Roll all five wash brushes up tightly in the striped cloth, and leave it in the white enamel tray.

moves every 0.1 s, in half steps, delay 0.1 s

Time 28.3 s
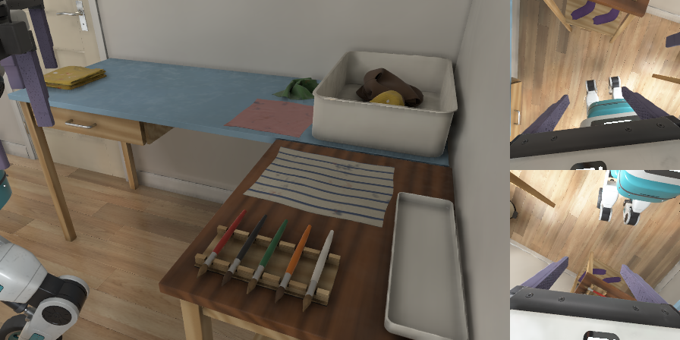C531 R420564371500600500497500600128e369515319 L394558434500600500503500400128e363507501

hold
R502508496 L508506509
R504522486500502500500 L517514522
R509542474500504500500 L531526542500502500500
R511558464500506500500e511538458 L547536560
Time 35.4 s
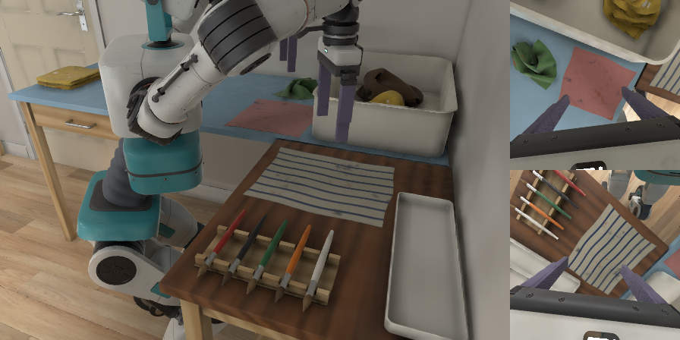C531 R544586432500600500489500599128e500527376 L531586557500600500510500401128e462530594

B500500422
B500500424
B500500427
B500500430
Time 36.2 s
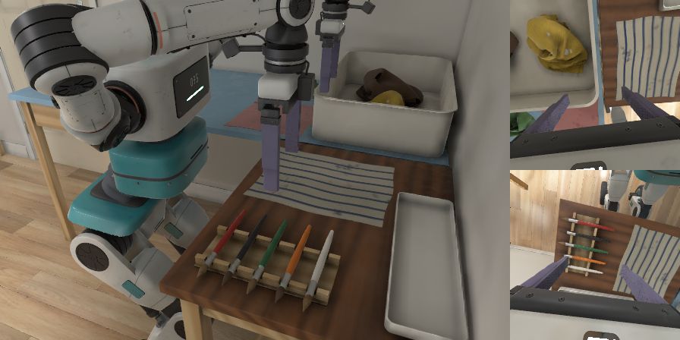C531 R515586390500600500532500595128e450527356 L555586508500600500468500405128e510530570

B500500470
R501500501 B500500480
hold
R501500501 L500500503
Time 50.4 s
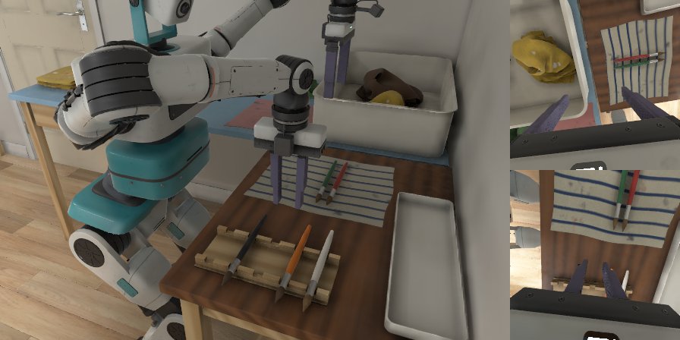C531 R519617406501600500593499463036e464538360 L557586498500600500460500408128e519530562

R425504415e407524446
R430504421500498503500e409528455
R446502439
R464502460
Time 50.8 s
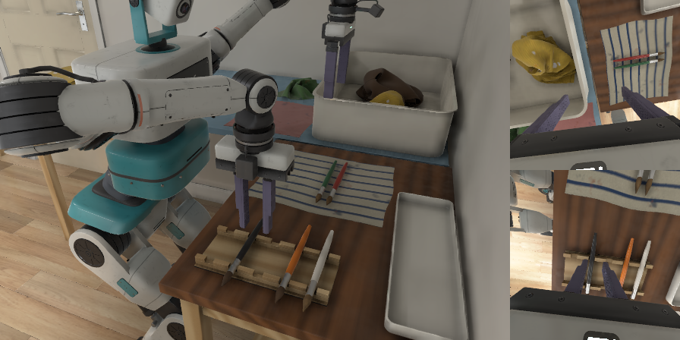C531 R503618389501600501593500464036e443543347 L557586498500600500460500408128e519530562

R484502479
R496500493
hold
hold
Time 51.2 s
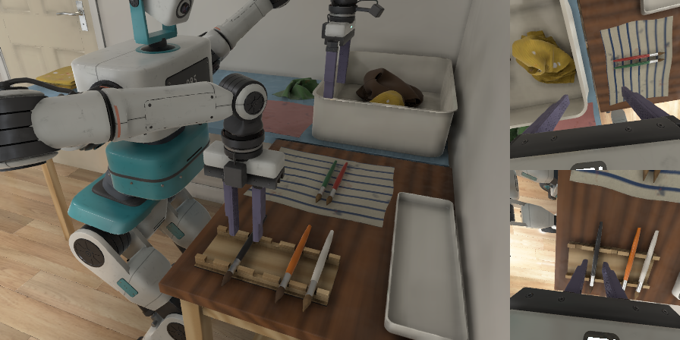C531 R500618385500600501593500464036e437546344 L557586499500600500460500408128e519530562

R501518499
R500536497500498500500
R499542499
R500536500500500500464
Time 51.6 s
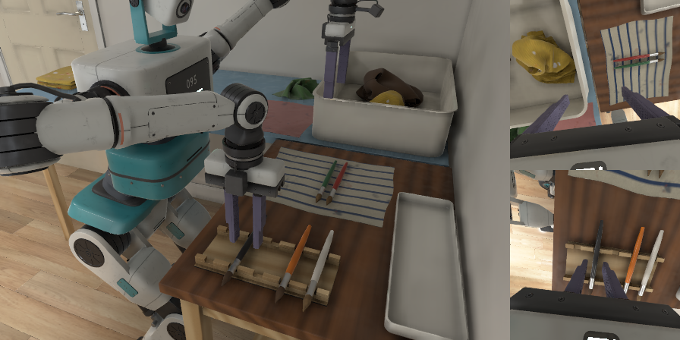C531 R500623384500600500593500465036e437547344 L557586498500600500460500408128e519530562

R500520500
R500506500
hold
R500500500
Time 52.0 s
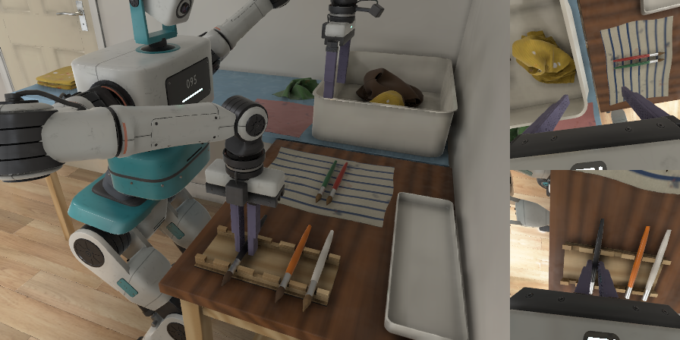C531 R500627384500600500593500464012e438549343 L557586498500600500460500408128e519530562

hold
R500496500
R500476500
R504456504
R522448518e520466517
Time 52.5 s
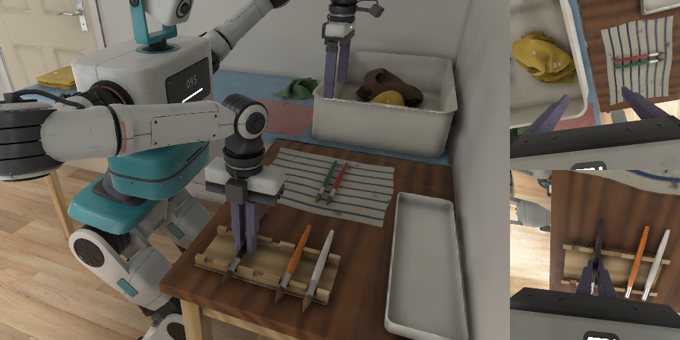C531 R500625384500600500593500464012e438548343 L557586498500600500460500408128e519530562

R540450537
R564470558
R582492575500502500500
R593500584
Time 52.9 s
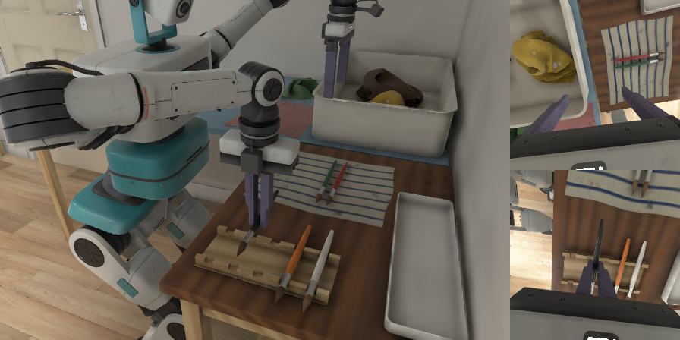C531 R508615392499600500593501464012e448541349 L557586499500600500460500408128e519530562

R594500585e602482573
R594500585500502497500
R597500585
R597502585
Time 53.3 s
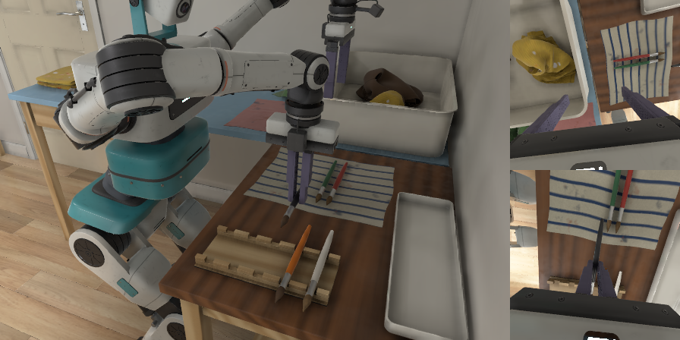C531 R528615411499600500593501463012e471537366 L557586498500600500460500408128e519530562

R594502585500502497500
R595500584
R593502581
R578512570
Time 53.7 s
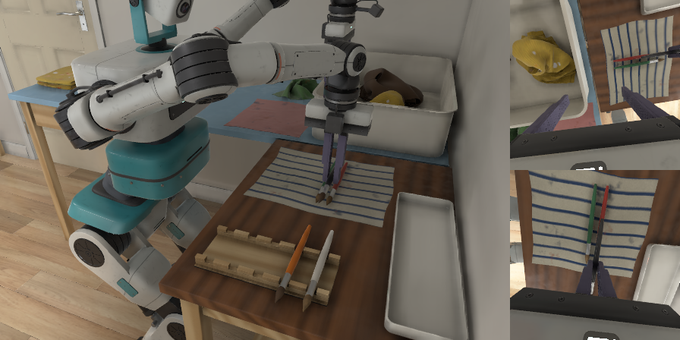C531 R549615431499600500592501462012e489542388 L557586498500600500460500408128e519530562

R560524553500502497500
R539540532
R519556515
R502552506
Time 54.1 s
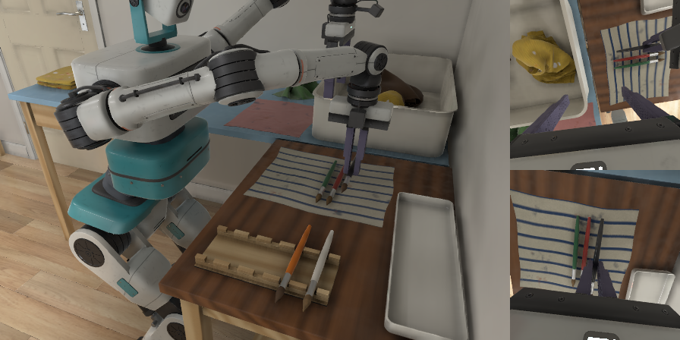C531 R562621444499600500592501461012e497551407 L557586499500600500460500408128e519530562

R493538504e499504493
R489520502
R486506505500500500510
R484500506500500500505
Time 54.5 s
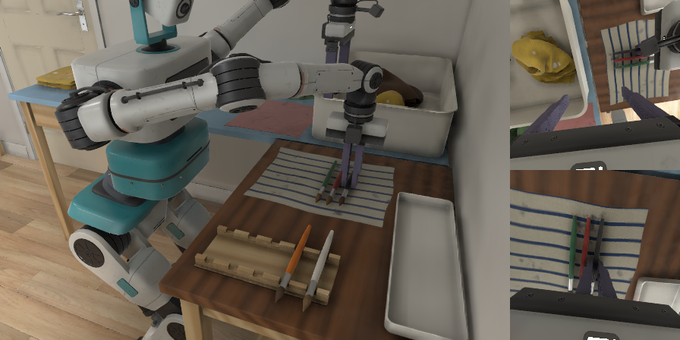C531 R561629445500600500592500461012e497553406 L557586499500600500460500408128e519530562

R486500505
R491500502
hold
hold
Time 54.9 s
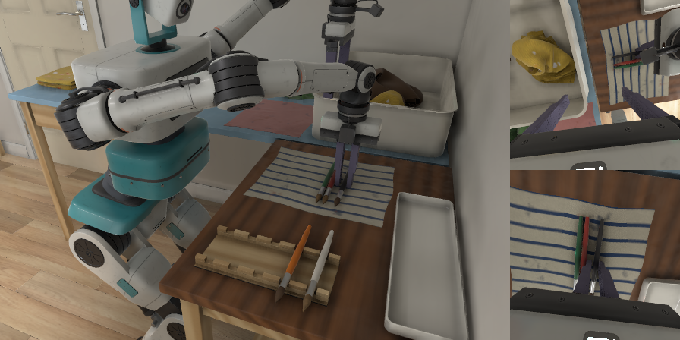C531 R558629446500600500592500461017e497551404 L557586498500600500460500408128e519530562

hold
hold
hold
R500478500500500500519
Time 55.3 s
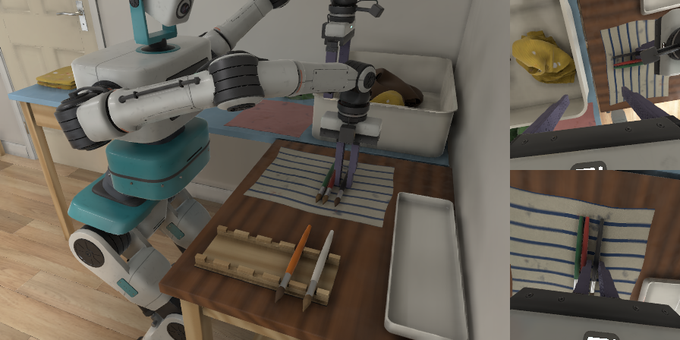C531 R558629446500600500592500461017e497551404 L557586498500600500460500408128e519530562

R497456497
R491440484
R482438465
R465460433
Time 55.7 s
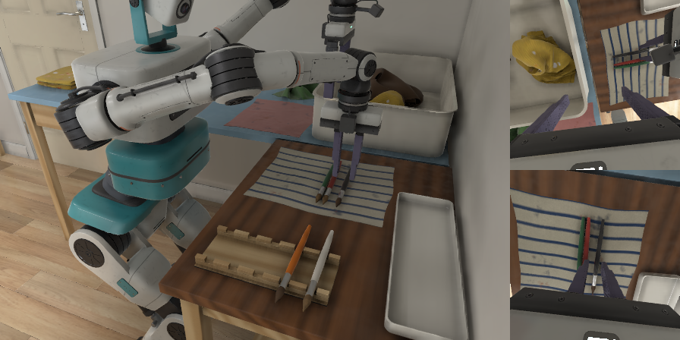C531 R557621445500600500592500461036e495547403 L557586499500600500460500408128e519530562

R451490405500498500500
R443504390
R440504390e438484403
R440504390e435490411
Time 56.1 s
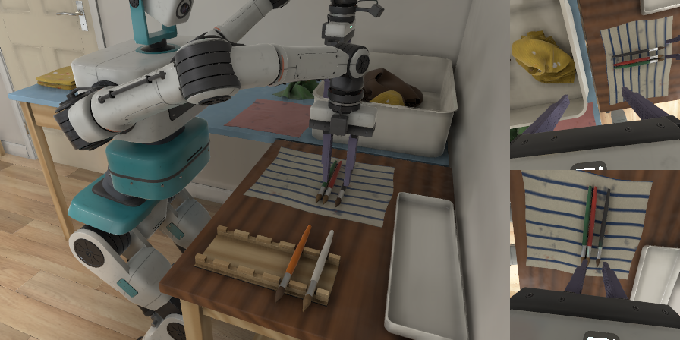C531 R548617426501600500592499462036e486541383 L557586498500600500460500408128e519530562

R440504390500498503500e432498416
R440504387e427504423
R442504389e424510429
R443504390e423512437
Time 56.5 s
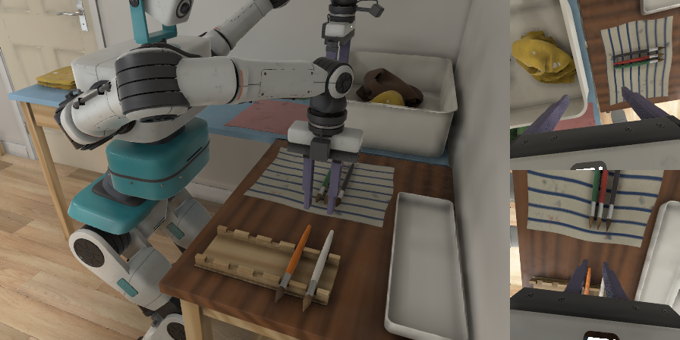C531 R535617401501600500593500463036e470540363 L557586498500600500460500408128e519530562

R445504399
R458504422499498501500
R473502449
R487502474
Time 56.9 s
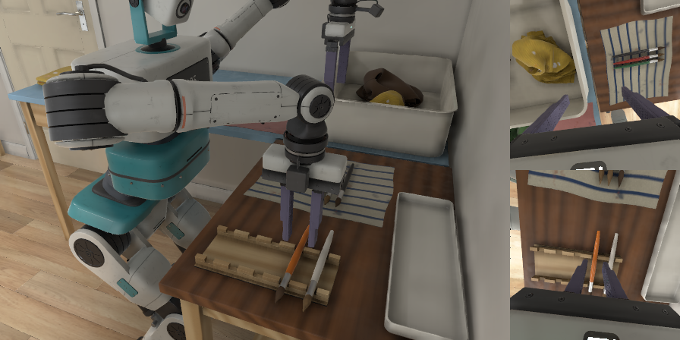C531 R524618379501600501593500463036e454544351 L557586498500600500460500408128e519530562

R496500493
hold
hold
R500500500
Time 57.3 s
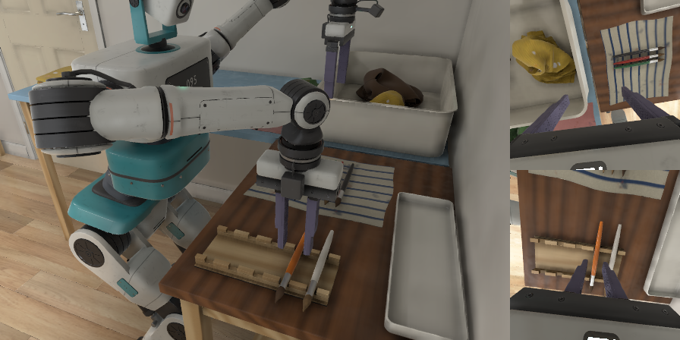C531 R522618376500600500593500464036e452545349 L557586498500600500460500408128e519530562

R500504500
R501518499
R501534499
R500540500500498500500
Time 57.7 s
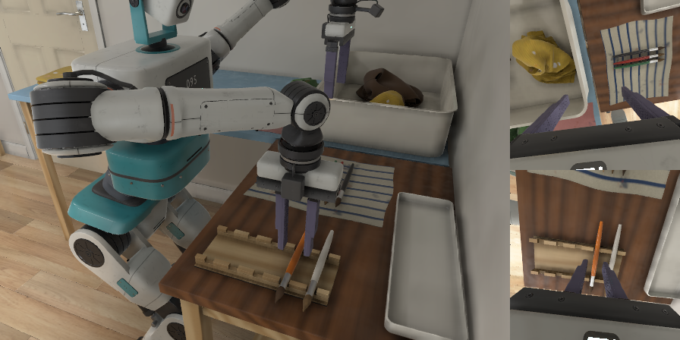C531 R522620376500600500593500464036e453545349 L557586499500600500460500408128e519530562

R500536500500498500464
R500520500
R500506500
hold
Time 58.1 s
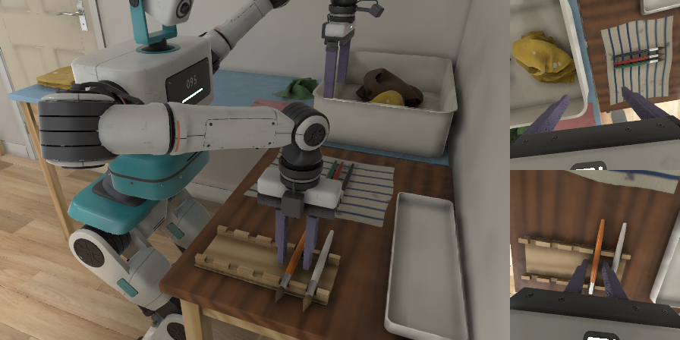C531 R522627376500600500593500464036e454548349 L557586498500600500460500408128e519530562

hold
hold
R500496500
R500478500
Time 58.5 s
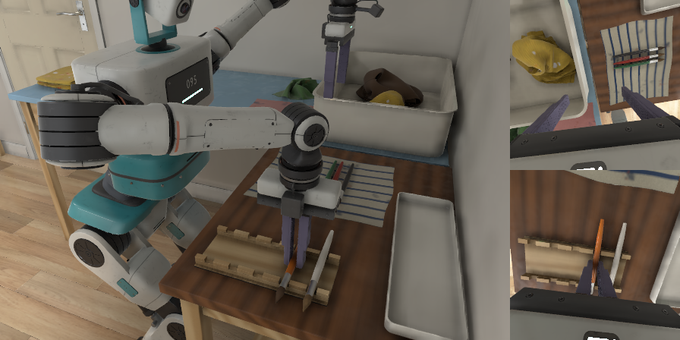C531 R522627376500600500593500464012e454548349 L557586498500600500460500408128e519530562

R503458503e497478508
R514446519
R529448541
R545468567500502500500
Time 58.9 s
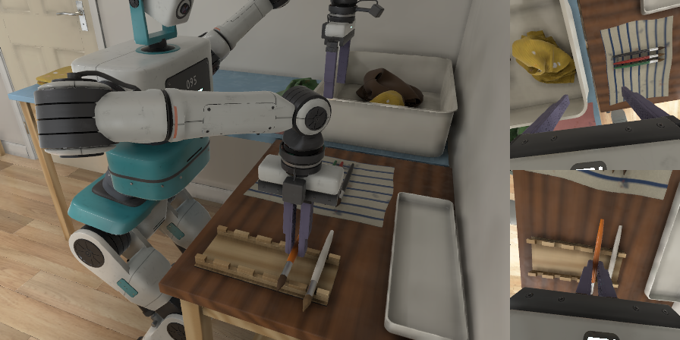C531 R524619378500600500593500464012e454544350 L557586498500600500460500408128e518530562

R557490586
R565502595e580488563
R567502601e579490572
R569500602501502499500
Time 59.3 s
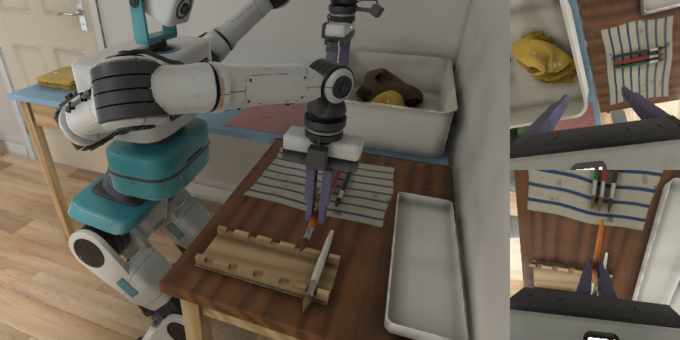C531 R535615395499600500593501464012e469541362 L557586498500600500460500408128e518530562

R569500599
R569500599500502497500
R567500601
R567500601
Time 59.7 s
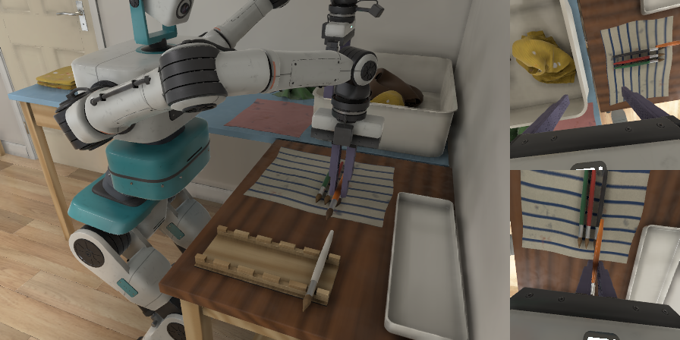C531 R550615418499600500593501462012e485542381 L557586498500600500460500408128e519530562

R565504592500502500500
R552516574
R538532555
R522546531
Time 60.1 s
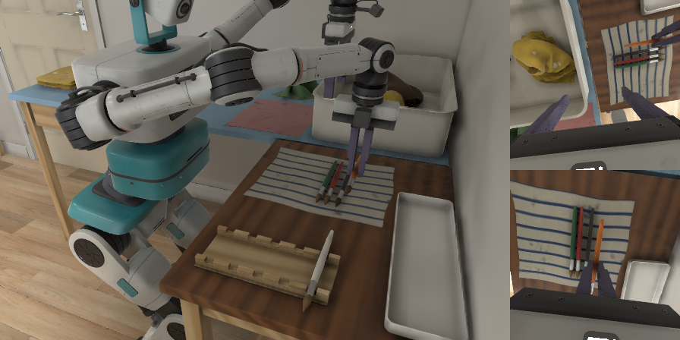C531 R563617439498600500592502461012e496550405 L557586499500600500460500408128e519530562

R510552515500500497500
R500546506
R493532504
R488516505
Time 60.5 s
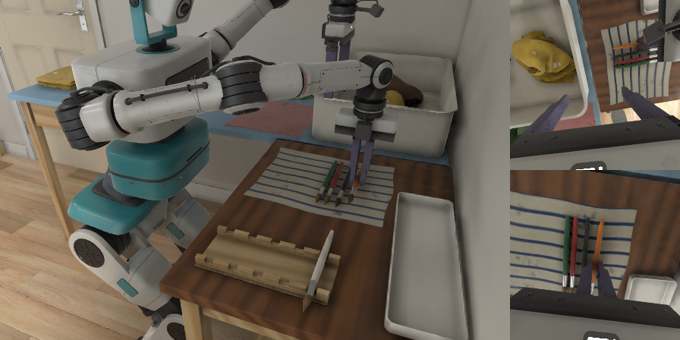C531 R565627443500600500592500461012e499556409 L557586498500600500460500408128e518530562

R484506506500500500510e495486488
R484500506500500500505
R486498505
R491500502
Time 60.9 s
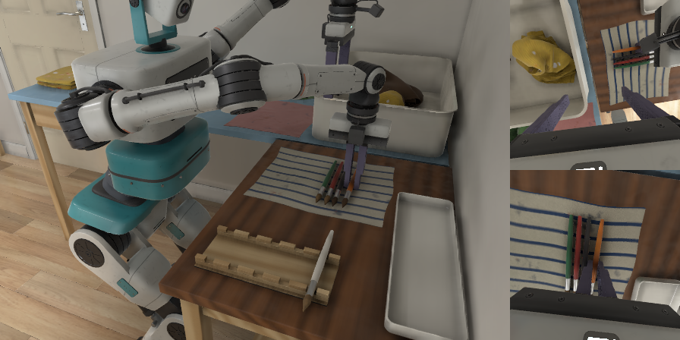C531 R562629445500600500592500461012e498554407 L557586498500600500460500408128e519530562

hold
hold
hold
hold
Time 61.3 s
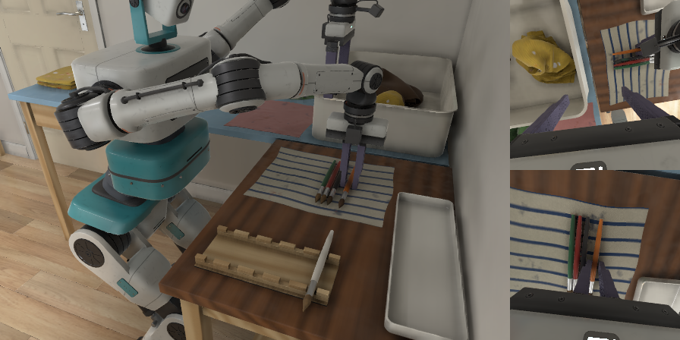C531 R561629445500600500592500461017e498553406 L557586498500600500460500408128e519530562

R500478500500500500519
R499456499
R493440483
R484440464
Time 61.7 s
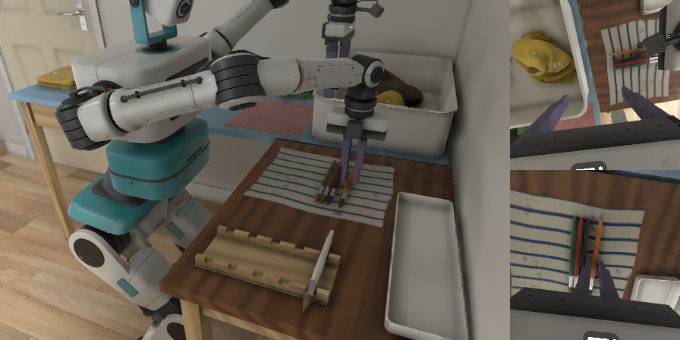C531 R561625445500600500592500461017e497551406 L557586498500600500460500408128e519530562

R470462430
R459488403
R456502387500498500500
R453504384e448486405
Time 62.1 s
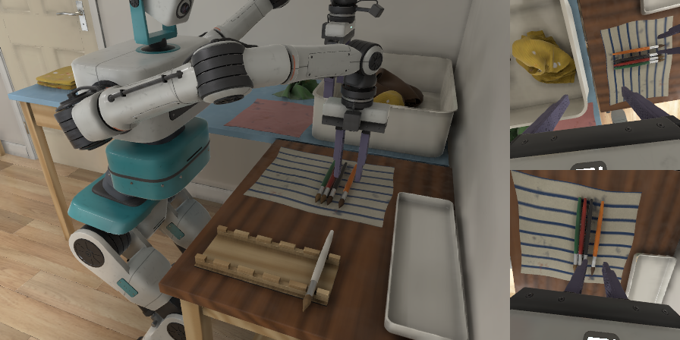C531 R555616430500600500592500461036e491544391 L557586499500600500460500408128e519530562

R452504385e443488414
R452504385500498503500e440496420
R453506384e439504425
R453506384e438508432
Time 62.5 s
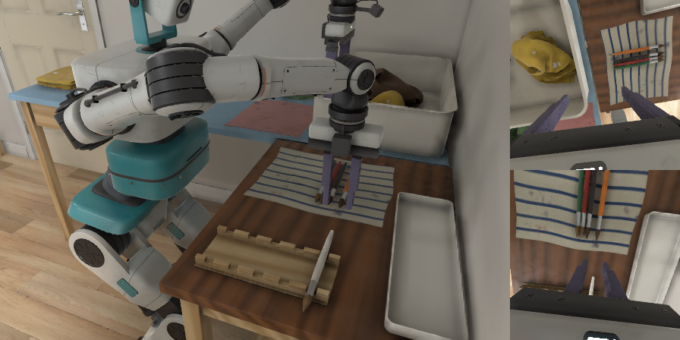C531 R545617404501600500593499463036e478542371 L557586498500600500460500408128e519530562

R453504387e436510439
R457502394e439510449
R465502418499498501500
R478502445
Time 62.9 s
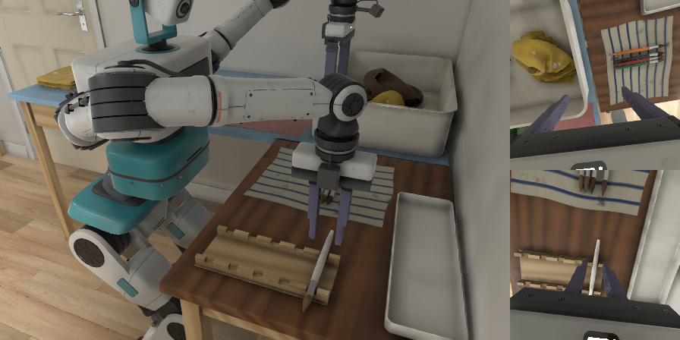C531 R536618379500600500593500463036e464544356 L557586498500600500460500408128e519530562

R490502474
hold
R500500500
hold
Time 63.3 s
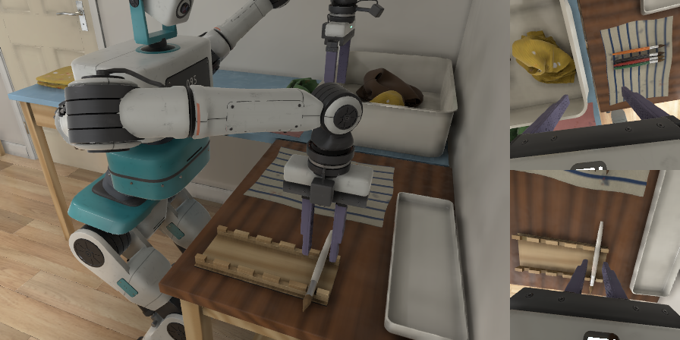C531 R533618372500600500593500464036e460545353 L557586498500600500460500408128e519530562

R500502500
R501518499
R501534499
R501540499
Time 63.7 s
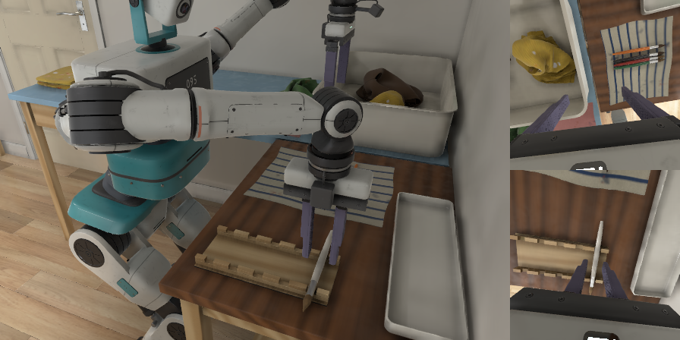C531 R533621372500600500593500464036e461546353 L557586499500600500460500408128e519530562

R501536501501500499464
R500522500
R500506500
hold
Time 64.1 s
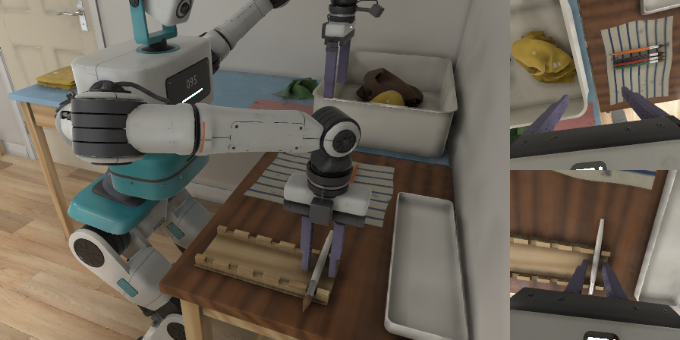C531 R533627372500600500593500464028e461549352 L557586498500600500460500408128e519530562

hold
hold
R500496500
R500478500
R503458503
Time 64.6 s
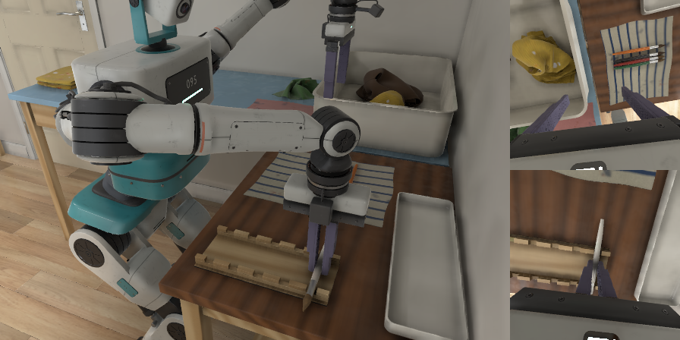C531 R533627372500600500593500464012e461549352 L557586498500600500460500408128e519530562

R510446520
R521450542e526470530
R540468569499500501500
R549490592
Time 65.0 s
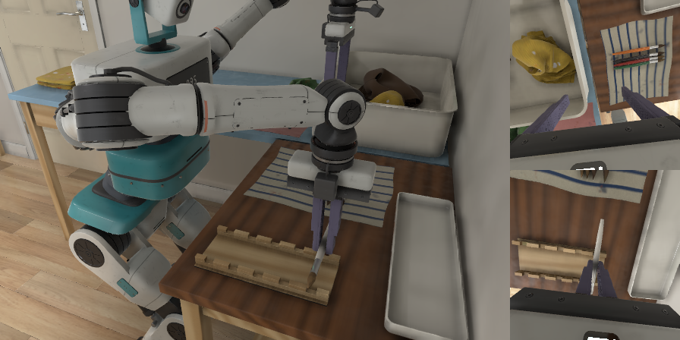C531 R536617377500600500593500464012e463544356 L557586498500600500460500408128e519530562

R554500604500502500500
R556500606
R557500607
R560502607e563504586
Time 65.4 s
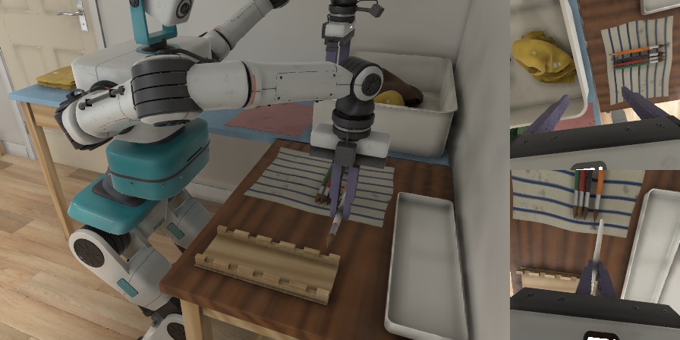C531 R547615398499600500593501463012e478543370 L557586498500600500460500408128e519530562

R559502606501502499500
R557500607
R556500603
R553502597499502499500
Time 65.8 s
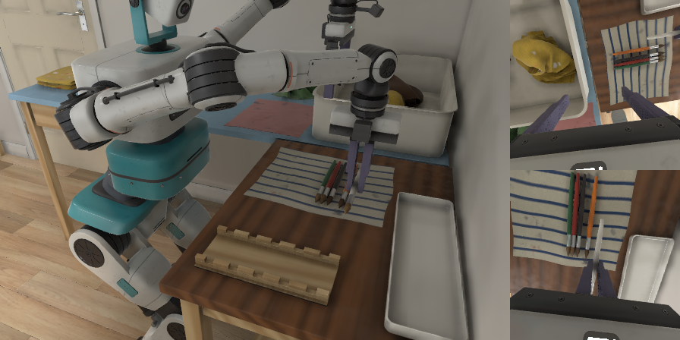C531 R559615422499600500593501462012e492546391 L557586498500600500460500408128e519530562

R542518578
R529536554
R518548529
R509552513
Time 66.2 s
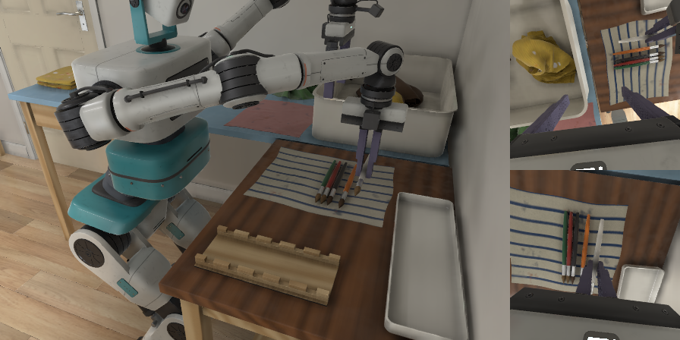C531 R568620440499600500592501461012e498555413 L557586499500600500460500408128e518530562

R498542507
R491530505
R487514503
R484504506501500499510
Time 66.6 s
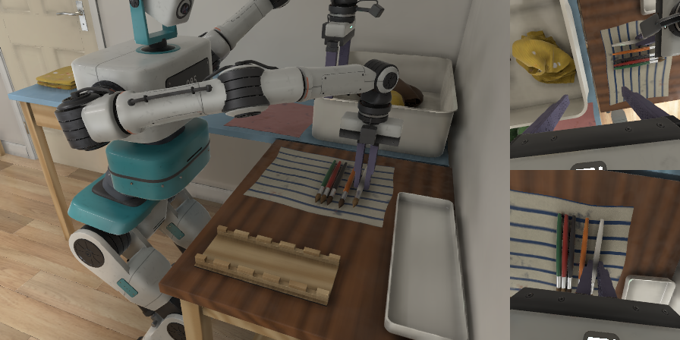C531 R568629442500600500592500461012e499558412 L557586498500600500460500408128e518530562

R485498508501500499505
R486498505
R490500504
hold
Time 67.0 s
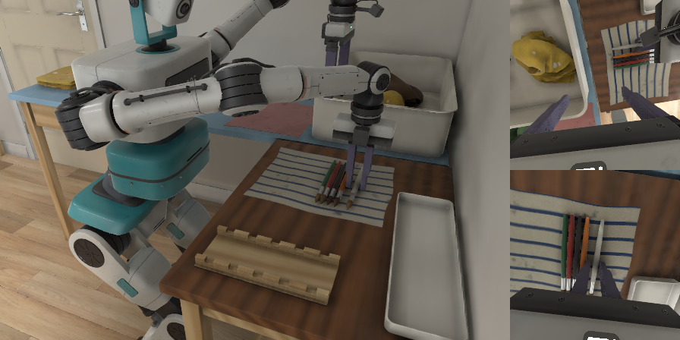C531 R565629444500600500592500461018e498556408 L557586498500600500460500408128e519530562

R500500500
hold
hold
hold
